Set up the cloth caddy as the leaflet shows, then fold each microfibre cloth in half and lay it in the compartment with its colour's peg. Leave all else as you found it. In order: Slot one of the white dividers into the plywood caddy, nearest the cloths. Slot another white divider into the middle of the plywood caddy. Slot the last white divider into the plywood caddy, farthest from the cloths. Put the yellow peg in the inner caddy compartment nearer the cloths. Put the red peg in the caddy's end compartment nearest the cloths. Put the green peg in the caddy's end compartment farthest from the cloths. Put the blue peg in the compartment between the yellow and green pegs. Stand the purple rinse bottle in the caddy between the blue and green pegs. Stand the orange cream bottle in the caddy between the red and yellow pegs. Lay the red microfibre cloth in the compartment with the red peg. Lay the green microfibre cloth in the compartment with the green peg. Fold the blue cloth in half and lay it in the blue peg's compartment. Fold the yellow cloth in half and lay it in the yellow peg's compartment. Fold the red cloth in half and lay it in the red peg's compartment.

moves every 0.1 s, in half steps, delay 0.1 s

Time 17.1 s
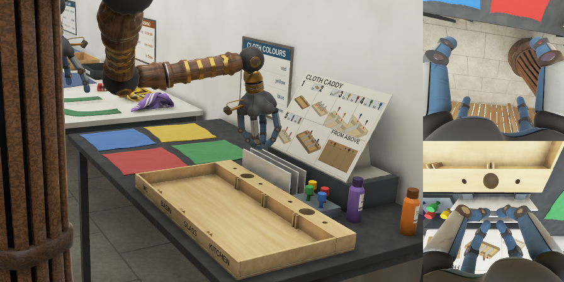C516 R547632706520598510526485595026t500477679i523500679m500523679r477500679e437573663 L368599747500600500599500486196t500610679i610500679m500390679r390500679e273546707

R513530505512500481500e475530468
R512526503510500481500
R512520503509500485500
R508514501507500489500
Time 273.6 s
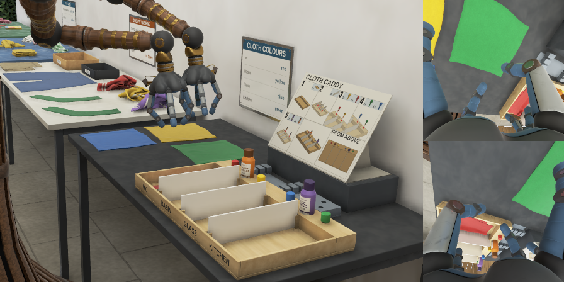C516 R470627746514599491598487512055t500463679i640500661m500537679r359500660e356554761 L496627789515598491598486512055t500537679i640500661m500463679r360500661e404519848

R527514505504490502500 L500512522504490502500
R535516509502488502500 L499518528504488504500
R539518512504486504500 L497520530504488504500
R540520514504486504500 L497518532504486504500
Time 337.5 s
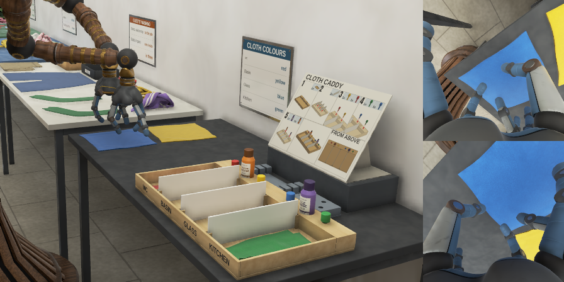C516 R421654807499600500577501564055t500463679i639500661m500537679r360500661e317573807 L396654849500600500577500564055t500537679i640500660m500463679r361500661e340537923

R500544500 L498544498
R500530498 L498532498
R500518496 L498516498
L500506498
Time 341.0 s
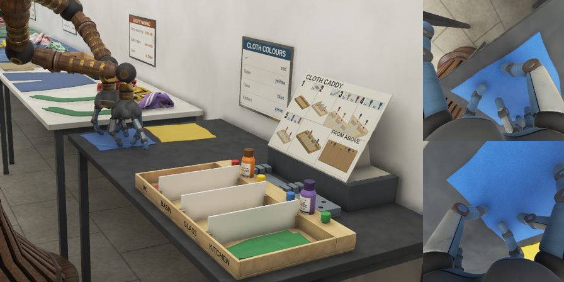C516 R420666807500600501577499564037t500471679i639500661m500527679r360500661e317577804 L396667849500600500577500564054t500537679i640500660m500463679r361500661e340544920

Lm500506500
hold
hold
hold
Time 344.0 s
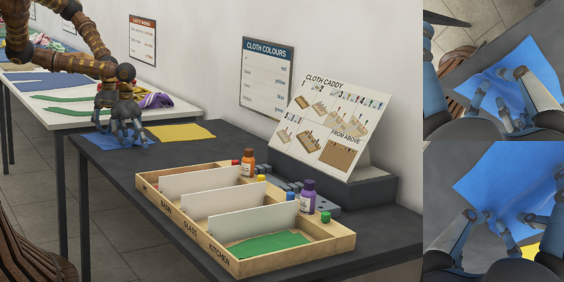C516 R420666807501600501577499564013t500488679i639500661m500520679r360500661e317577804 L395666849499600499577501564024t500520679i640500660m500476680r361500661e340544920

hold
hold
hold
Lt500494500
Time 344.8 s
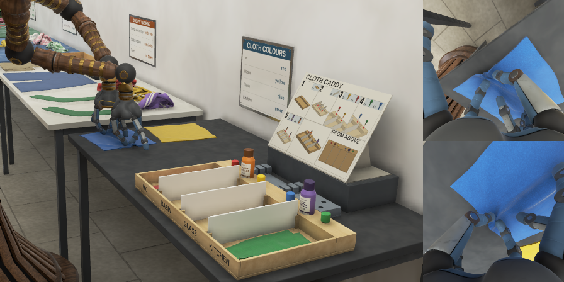C516 R420667807501600501577498564007t500492677i639500661m500519679r360500661e317577804 L395666849499600499577501564014t500509678i640500660m500476680r361500661e340544920

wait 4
L502502500
R500502498
L502502500
hold
hold
Rm500494499
hold
hold
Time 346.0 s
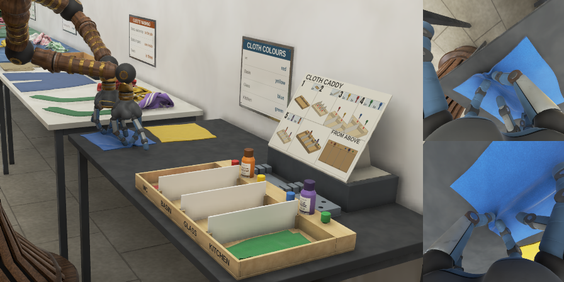C516 R421667808501600501577498564006t500492677i639500661m500518679r360500661e317577804 L395666849499600499577501564012t500508678i640500660m500477680r361500661e340544920

Rm500494499
Rm500494499
hold
Rm500496500
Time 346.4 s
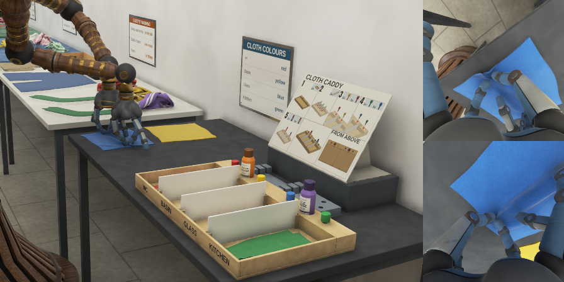C516 R421667808501600501577498564000t500492678i639500661m500512678r360500661e317577804 L395666849499600499577501564012t500508678i640500660m500477680r361500661e340544920

Rm500498500
hold
hold
Lm500508499
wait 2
Lm500508499
Lm500508499
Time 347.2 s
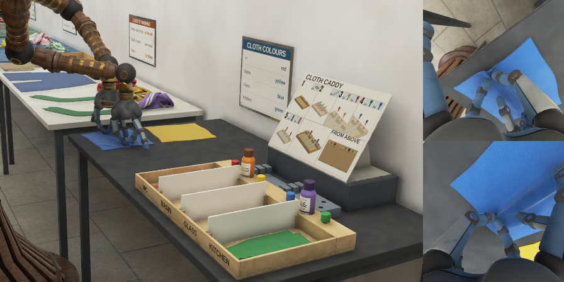C516 R421667808501600501577498564000t500492678i639500661m500511679r360500661e317577804 L395666849499600499577501564008t500508677i640500660m500481680r361500661e340544920

hold
Lm499508498
hold
hold
L502504502
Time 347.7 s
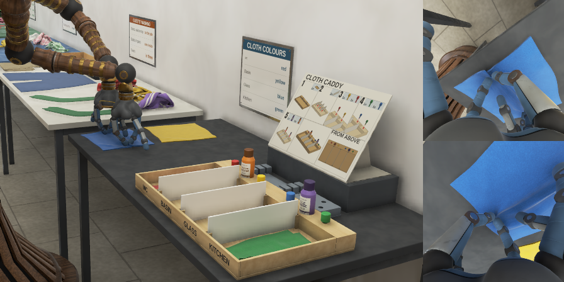C516 R420667808501600501577498564000t500492678i639500661m500512679r360500661e317577804 L395666848499600499577501564005t500508677i640500660m501483682r361500661e340544920

L500502498m500504498
L497502494
L495502494
L495500494
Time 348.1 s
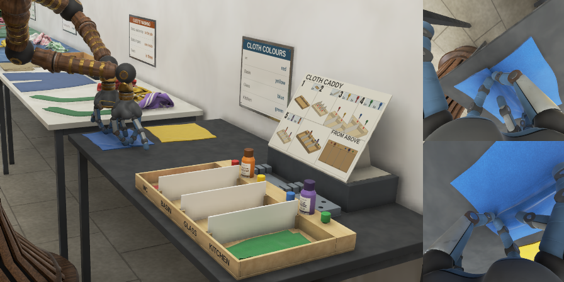C516 R421667808501600501577498564000t500492678i639500661m500511679r360500661e317577804 L395666848500600499577501564000t500508677i640500660m500488680r361500661e340545920

L495500494
L495500494
L495498494
hold
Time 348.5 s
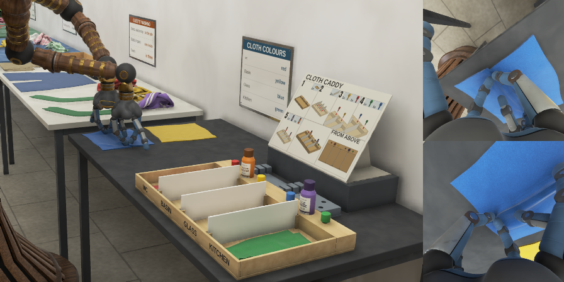C516 R421667808501600501577498564000t500492678i639500661m500511679r360500661e317577804 L394667848500600500577500564000t500509678i640500660m500490679r361500661e340545920

L498500496
hold
hold
hold
Rt500511492m500489493
hold
Rt500511493
Rm500488493
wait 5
Lt500488493m500510494
hold
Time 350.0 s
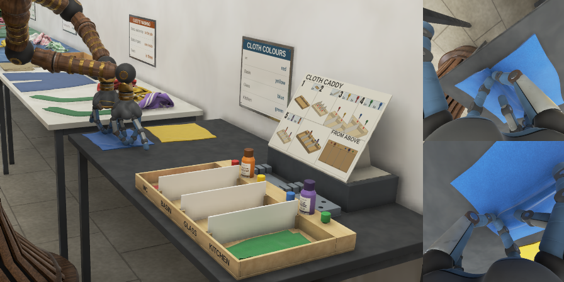C516 R421667808501600501577498564000t500494676i639500661m501512678r360500661e317577803 L394667847500600500577500564000t500508678i640500660m500490679r361500661e340545920

hold
Lm500509494
hold
hold
Lt500493495m500511493
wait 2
Lm500512492
hold
R498498498 L500496498
R498494498 L500492498
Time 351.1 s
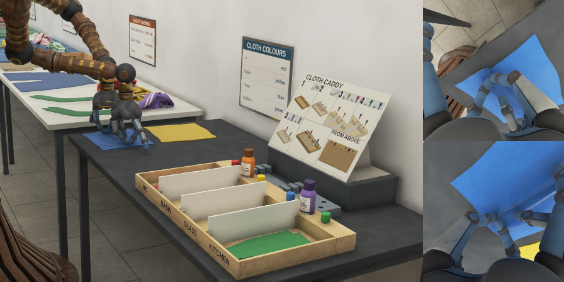C516 R420667808501600501577498564000t500494676i639500661m501512678r360500661e317577803 L393667847500600500577500564000t500504675i640500660m500490678r361500661e340545920

R500492498 L498488498m500513492
R500488498 L498486496e506488501
R500486496 L500486496
hold
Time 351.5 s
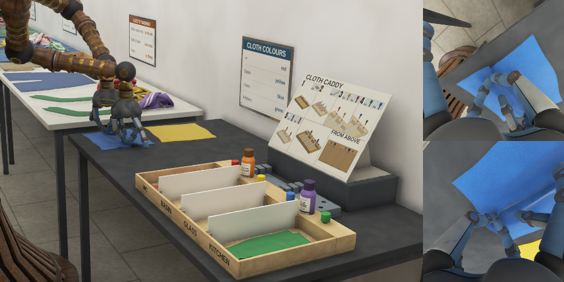C516 R420665807501600501577498564000t500494676i639500661m501512678r360500661e317577804 L393664847500600500577500564000t500504675i640500660m500490678r361500661e340543920

hold
R500498498500500500500
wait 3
Lt500510501m500493501
hold
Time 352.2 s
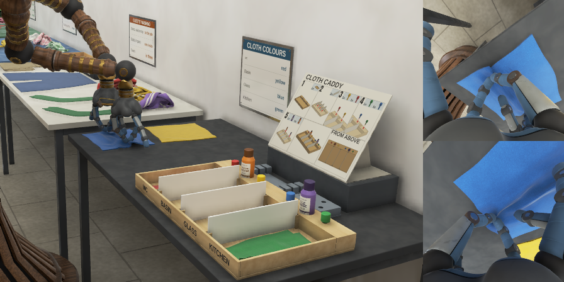C516 R420664807501600501576498564000t500494676i639500661m501512678r360500661e317577804 L394664847500600500577500564000t500504675i640500660m500490678r361500661e340543921

Lt500511501m500493501
Lt500513502m500493501
Lt500515503m500493500
Lt500514503m500493500
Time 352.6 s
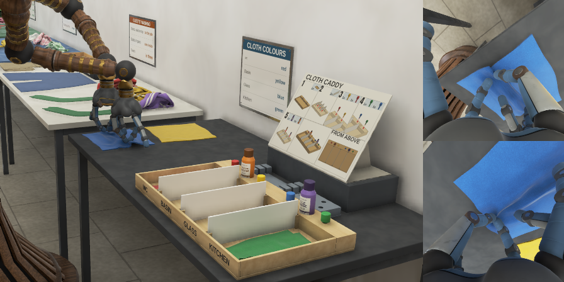C516 R420664807501600501576498564000t500494676i639500661m501512678r360500661e317577804 L394664847500600500577500564014t500516676i640500660m500483678r361500661e340543921

Lm500493500
Lm500492501
hold
hold
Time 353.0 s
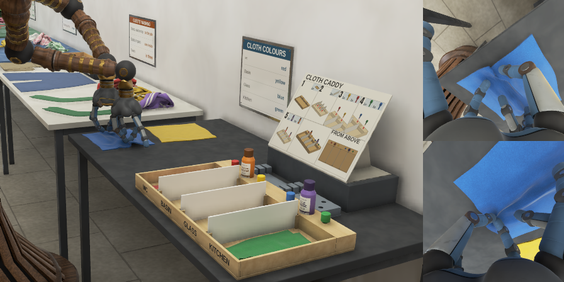C516 R420664807501600501576498564000t500494676i639500661m501512678r360500661e317577804 L394664847500600500577500564036t500530679i640500660m500475678r361500661e340543921

Lm500498500
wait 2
L500500498
L502500500
L504504502
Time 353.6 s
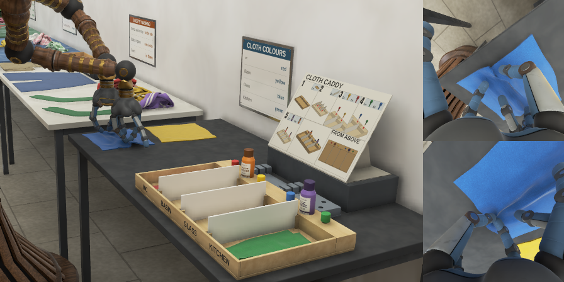C516 R420664807501600501576498564000t500494676i639500661m501512678r360500661e317577804 L394664847500600500577500564040t500530679i640500660m500470679r361500661e340543921

L506506501
L502508500
L500508498
L500506498
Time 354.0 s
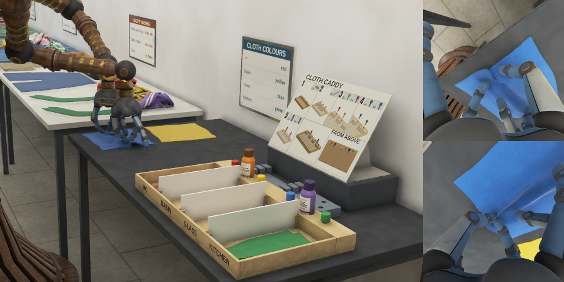C516 R421664807501600501577498564000t500494676i639500661m501512678r360500661e317577804 L395665848500600500577500564040t500530679i640500660m500470679r361500661e341543920

L500504498
hold
hold
hold
hold
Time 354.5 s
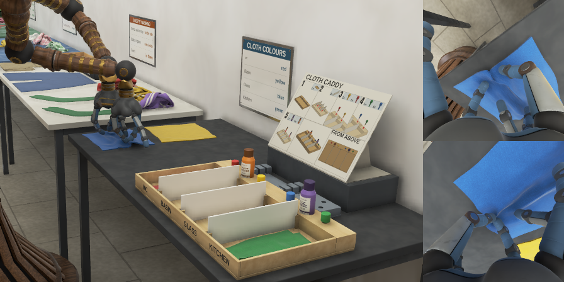C516 R420664807501600501577498564000t500494676i639500661m501512678r360500661e317577804 L395667848500600500577500564040t500530679i640500660m500470679r361500661e341544920

hold
Lt500490500m500507500
hold
Lm500507500
Lm500506500
hold
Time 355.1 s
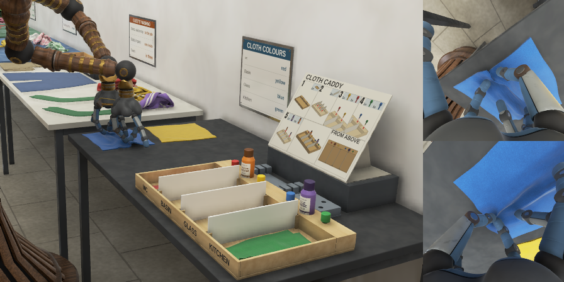C516 R421664807501600501577498564000t500494676i639500661m501512678r360500661e317577804 L395666849500600500577500564026t500522679i640500660m500476679r361500661e341544920

hold
hold
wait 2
L500502496498500502500
L500502496496500504500
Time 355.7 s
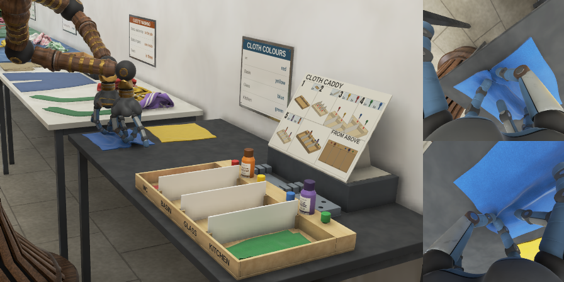C516 R421664807501600501577498564000t500494676i639500661m501512678r360500661e317577804 L395666848500600500577500564021t500521679i640500660m500480679r361500661e341544920

hold
L498504496498500502500
hold
hold
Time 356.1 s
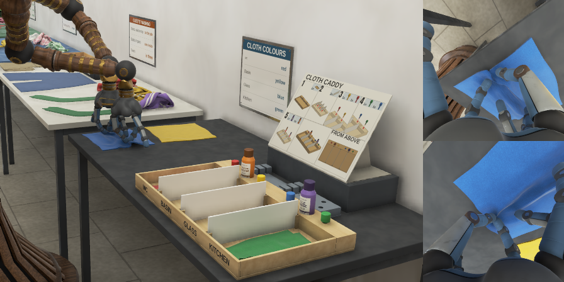C516 R420664807501600501577498564000t500494676i639500661m501512678r360500661e317577804 L395666849499600499577502564020t500520679i640500660m500480679r361500661e341544920

Lt500489500
hold
hold
Lt500494498
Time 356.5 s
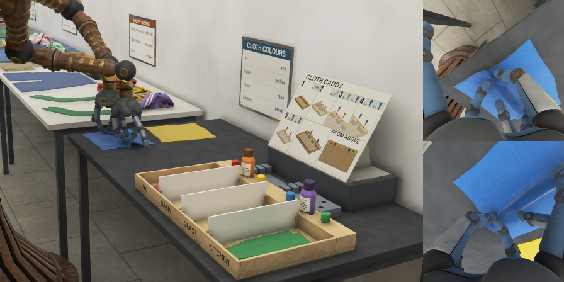C516 R421664807501600501577498564000t500494676i639500661m501512678r360500661e317577804 L395666849499600499577502564015t500514681i640500660m500480679r361500661e341544920

hold
hold
hold
hold
hold
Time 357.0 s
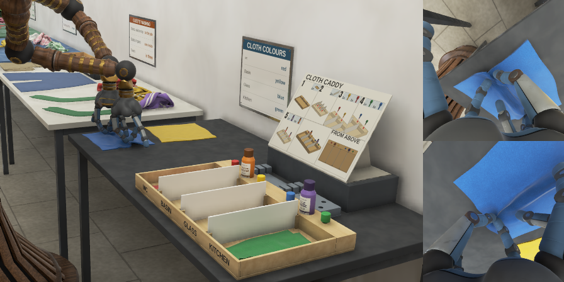C516 R421664807501600501577498564000t500494676i639500661m501512678r360500661e317577804 L395666849499600499577502564012t500512680i640500660m500480679r361500661e341544920

Lm500507499
hold
Lm500507499
Lm500507499
Lm500505500
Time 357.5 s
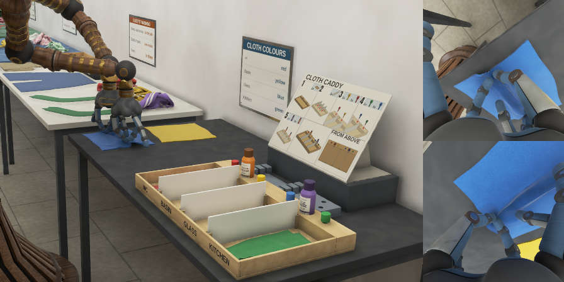C516 R420664807501600501577498564000t500494676i639500661m501512678r360500661e317577804 L395666849499600499577502564006t500512680i640500660m500486678r361500661e341544920

Lm500503500
hold
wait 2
Lt500485490m500511493
hold
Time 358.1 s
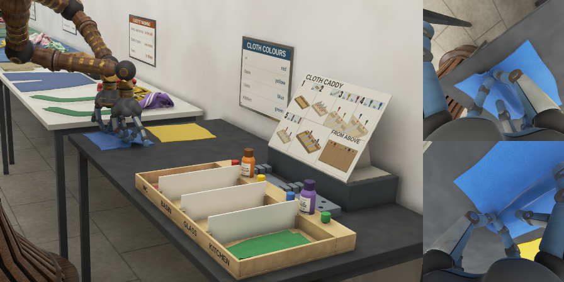C516 R420664807501600501577498564000t500494676i639500661m501512678r360500661e317577804 L395666849499600499577502564004t500512680i640500660m500489679r361500661e341544920

hold
Lt500488493m500511493
Lm500512492
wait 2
Lm500513491
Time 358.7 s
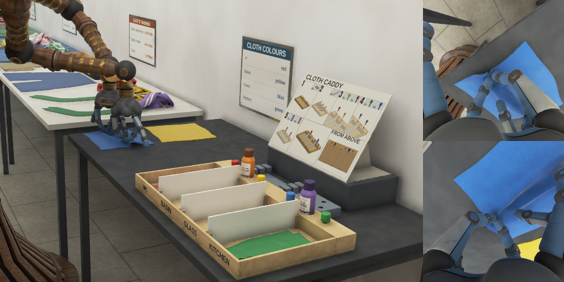C516 R420664807501600501577498564000t500494676i639500661m501512678r360500661e317577804 L395667848498600498577503564000t500507677i640500660m500489678r361500661e341544920

hold
Lm500514491
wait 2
L498500496
L498498496
L500496496
L500494498502500498500
L500492498
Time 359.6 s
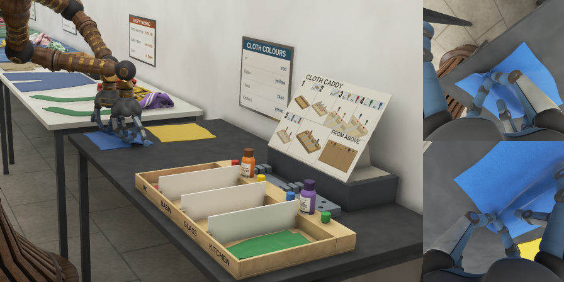C516 R420664807501600501577498564000t500494676i639500661m501512678r360500661e317577804 L395666848498600498577503564000t500507677i640500660m500488677r361500661e341544920

L500490498502500498500
L500490498
L500490498
hold
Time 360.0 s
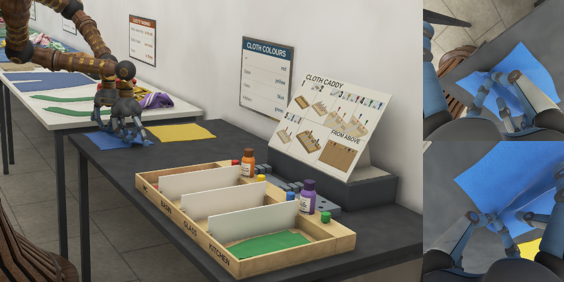C516 R421664807501600501577498564000t500494676i639500661m501512678r360500661e317577804 L395665848499600499577501564000t500507677i640500660m500489677r361500661e340543921

hold
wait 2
R500496498 L498494498502500500500
R500492498498498502500 L498490496502498500500
R498484496498496502500 L500484496502496500500
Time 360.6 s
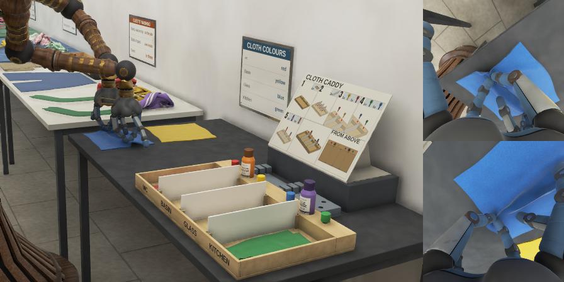C516 R421664807501600501577498564000t500494676i639500661m501512678r360500661e317576804 L395664848499600500577501564000t500507677i640500660m500489677r361500661e340542921

R498476496498496500500 L500476498502494500500
R500470498500494500500 L500470498500492500500
R500468498500490500500 L498468498500492500500
R500468498500488500500 L498468496500488500500
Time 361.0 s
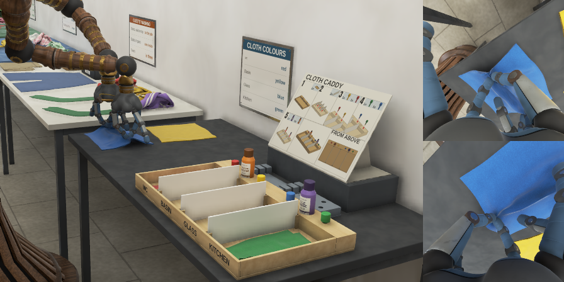C516 R420660807500600500575500566000t500494676i639500661m501512678r360500661e317576805 L395660848500600500574500567000t500507677i640500660m500489677r361500661e340540922

R500468496500484500500 L500468496500484500500
R500468498500482500500 L500468496500482500500
R498468498500482502500 L500468498500482500500
R500470498500480500500 L500470498500480500500
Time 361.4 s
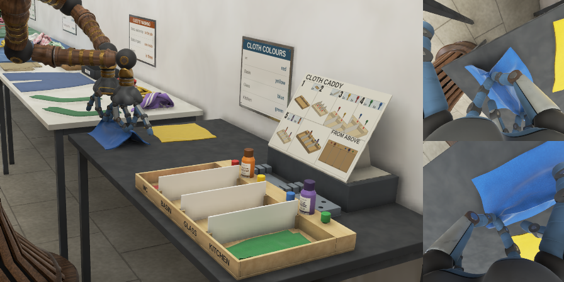C516 R420652807500600500566500575000t500494676i639500661m501512678r360500661e316576804 L395652848500600500565500576000t500507677i640500660m500489677r361500661e338538923

R500472498500480500500 L500472498502480500500
R498472496500480500500 L500472496502480500500
R500472496500480500500e506500501 L500470496500480500500
R500474496500480502500 L500472496500480500500
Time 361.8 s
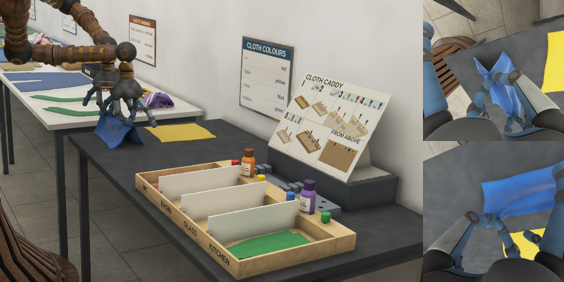C516 R420646808500600500555500584000t500494676i639500661m501512678r360500661e316577803 L395646848500600500555499584000t500507677i640500660m500489677r361500661e336537925

R500472498500480500500 L500472500500480500500
R500476498500482500500 L500476498500482502500
R498478498500484500500 L500478496500486500500
R498484498502490500500e505492510 L500484496500490500500e500492502
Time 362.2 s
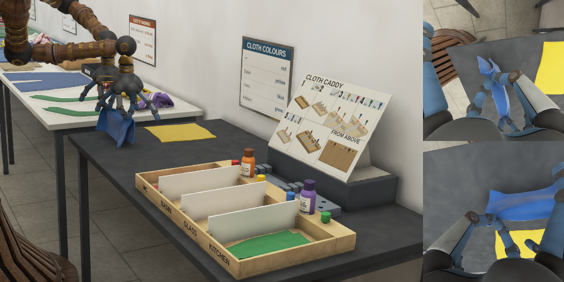C516 R420640807500600500539500592000t500495676i639500661m501512678r360500661e316578802 L395639848500600500539500592000t500507677i640500660m500489677r361500661e334537926

R500492498502494500500e504482518 L500490498500494500500
R500496496
hold
hold
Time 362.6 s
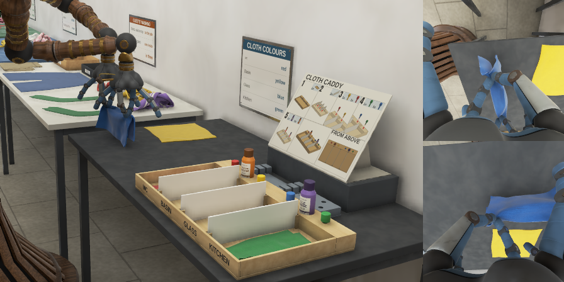C516 R420637807500600501534499594000t500495676i639500661m501512678r360500661e316576804 L395637848500600500534500594000t500507677i640500660m500489677r361500661e334536926

L498498496
hold
hold
hold
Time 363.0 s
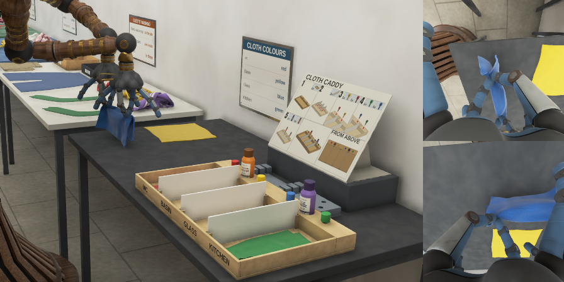C516 R420637807500600500534499594000t500495676i639500661m501512678r360500661e316576804 L395637848500600500534500594000t500507677i640500660m500489677r361500661e334536926

hold
hold
hold
hold
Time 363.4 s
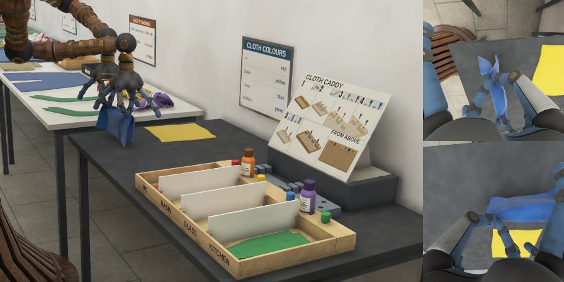C516 R420637807500600500534500594000t500495676i639500661m501512678r360500661e316576804 L395637848500600500534500594000t500507677i640500660m500489677r361500661e334536926

hold
hold
hold
Ri499500500
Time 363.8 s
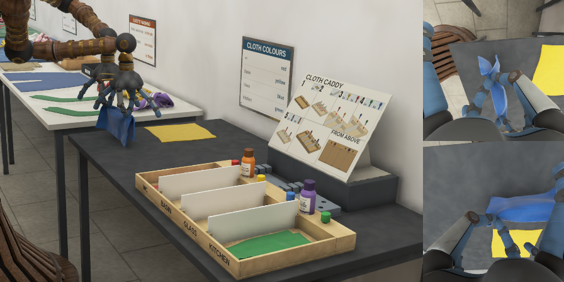C516 R420637807500600500534500594000t500495676i639500661m501512678r360500661e316576804 L395637848500600500534500594000t500507677i640500660m500489677r361500661e334536926

Ri490500507r510500507
Ri488500508r511500508
Ri488500508r512500508
Ri488500507r512500507
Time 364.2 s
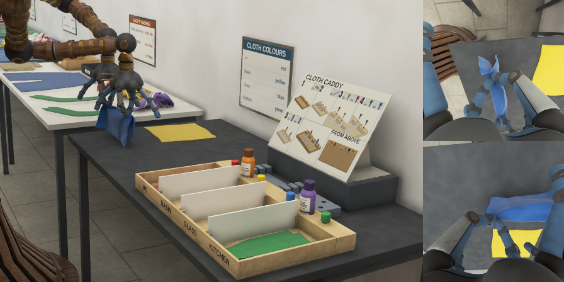C516 R420637807500600500534500594000t500495676i633500666m501512678r366500665e316576804 L395637848500600500534500594000t500507677i640500660m500489677r361500661e334536926

Ri487500507r513500507
Ri487500506r513500506
Ri487500506r513500506
Ri487500505r513500505
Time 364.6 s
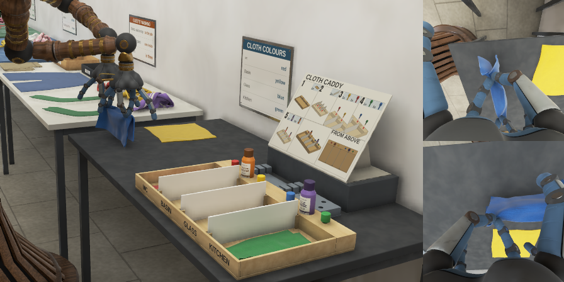C516 R420637807500600500534500594000t500495676i618500674m501512678r381500673e316576804 L395637848500600500534500594000t500507677i640500660m500489677r361500661e334536926

Ri487500505r513500505
Ri487500504r513500504
Ri486500504r514500504
Ri486500503r514500503 Li499500500r508500506
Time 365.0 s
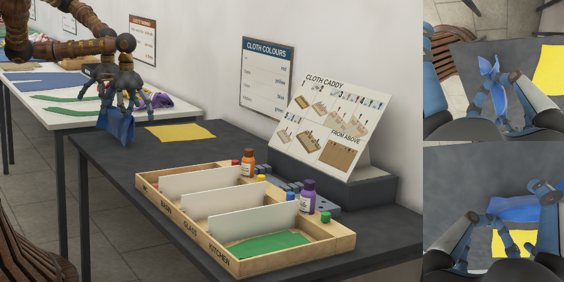C516 R420637807500600500534500594000t500495676i603500680m501512678r396500679e316576804 L395637848500600500534500594000t500507677i640500660m500489677r361500661e334536926

Ri486500503r514500503 Li488500509r512500509
Ri486500502r514500502 Li486500510r516500510
Ri486500502r514500502 Li484500510r516500509
Ri486500501r514500501 Li483500509r517500508
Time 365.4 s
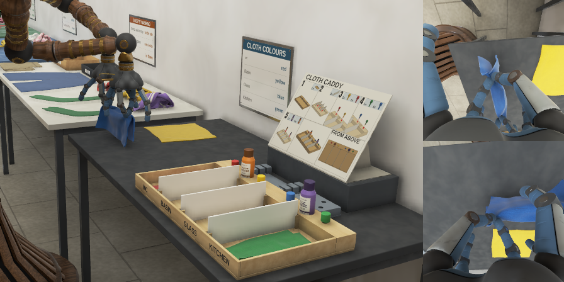C516 R420637807500600500534500594000t500495676i587500683m501512678r412500683e316576804 L395637848500600500534500594000t500507677i632500666m500489677r371500669e334536926

Ri487500501r513500501 Li483500508r517500507
Rt500507495i488500500r512500501 Li483500507r517500507
Rt500506496i489500500r510500501 Li482500506r518500506
Ri490500500r510500501 Li482500505r518500505
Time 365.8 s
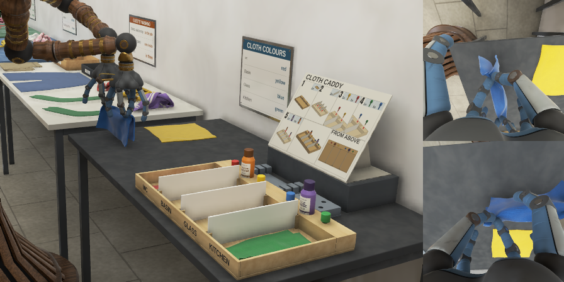C516 R420637807500600500534500594000t500494677i571500684m501511678r428500684e316576804 L395637848500600500534500594000t500507677i613500676m500489677r391500678e334536926

Ri491500501r510500500 Li482500505r518500504
Ri491500501r510500500 Li482500504r518500503
Ri491500500r510500500 Li482500503r518500502
Ri490500500r509500500 Li482500502r518500501
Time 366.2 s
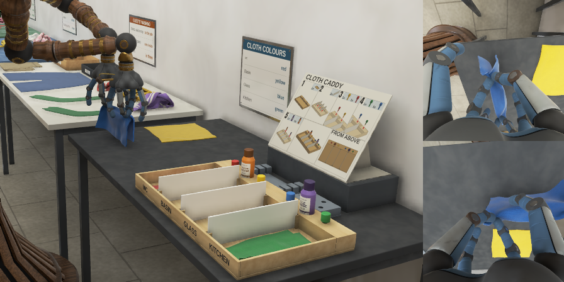C516 R420637807500600500534500594000t500493677i561500685m501511678r438500685e316576804 L395637848500600500534500594000t500507677i594500682m500489677r410500683e334536926

Ri490500499r509500500 Li482500501r517500501
Ri490500499r509500499 Li484500501r515500501
R498496498500502500500t500507496i490500499r509500499 L500496498t500490493i486500501r513500501
R498490498498504500500i491500499r509500499 L502492500500502500500t500491494i487500501r513500500
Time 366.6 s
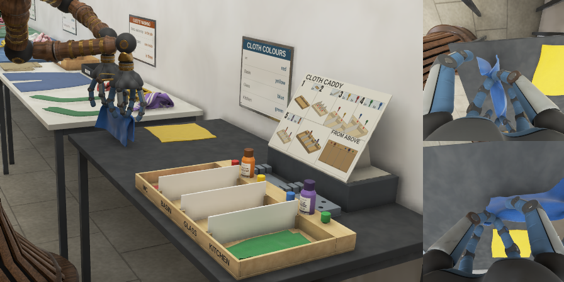C516 R420637807500600500534500594000t500493677i549500684m501511678r450500685e316576804 L395637848500600500534500594000t500508678i571500684m500489677r433500685e334536926

R494482497498508500500i491500499r509500499 L506484501500508500500i487500500r513500500
R491476495500512500500i491500499r509500499 L511476505500512500500i487500500r513500499
R487468493500516500500i491500499r509500499e494464525 L513468507502516500500i487500499r513500499
R485462493500520500500i491500498r509500499e492440541 L513462507502520500500t500490494i487500499r513500499
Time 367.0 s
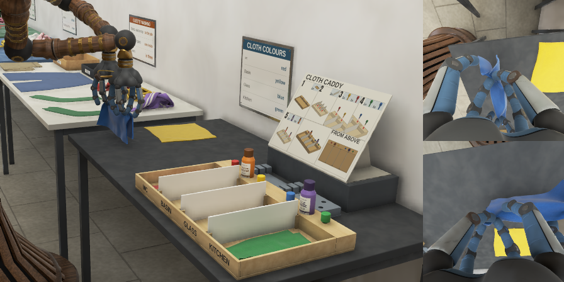C516 R419634807500600500540500592000t500494677i538500683m501512678r461500683e315574806 L396634849500600500539500592000t500508678i555500685m500490677r448500685e335533927

R485458495500520500500i490500498r509500498e492440539 L515458507500520500500i487500499r512500499
R483460496500520500500i490500497r510500498e492458523 L517458508500520500500i487500498r512500498
R484462498500522500500t500508495i491500497r510500497 L519460510500522502500i487500498r513500498
R482464500500524500500t500508494i493500498r509500497 L521462512500524500500t500490493i487500497r513500497
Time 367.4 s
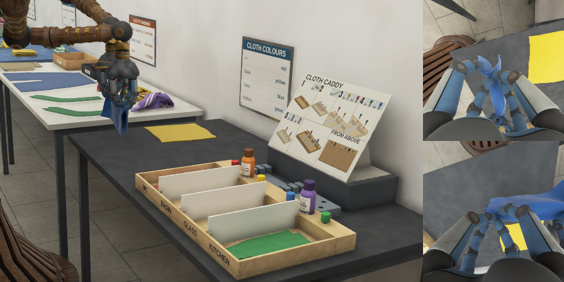C516 R416625807500600500553500585000t500495676i527500681m501512678r471500682e312563812 L400625852500600500553500585000t500508678i540500684m500489677r462500683e337525928

R482466504498524500500m499489493 L521466514500524500500t500490493i488500497r512500497
R483468508498524500500 L520470516500524500500i488500497r511500497
R483474510500522500500 L520474516500522500500i490500497
R488486505500514502500r501500500 L511484509500514500500
